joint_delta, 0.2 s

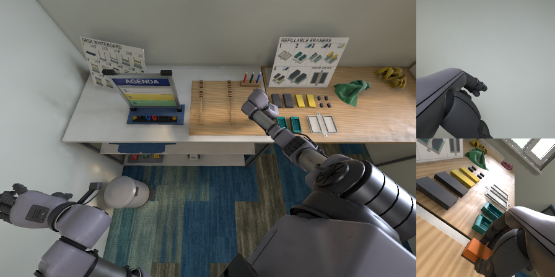R joints 6 34 67 3 -99 124, 309 -643 70, -3 -2 -100, -72 -70 3, 19, tips 14 29 124, 22 64 126, 5 64 125, -11 40 61, -27 37 55. L joints 9 4 132 149 66 -149, 560 272 397, 65 28 -71, -56 -45 -69, 96, tips 15 12 123, 26 -105 124, 5 -106 125, -16 -106 122, -40 -102 103. Torso joints 579. Base. Camera 202 -42 869, 29 -28 -91, -70 -71 0

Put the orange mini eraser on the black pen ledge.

R466467625457458432485t505537483i498478491m500482492r500501497l500500499 L500499500499499499500 B500500500
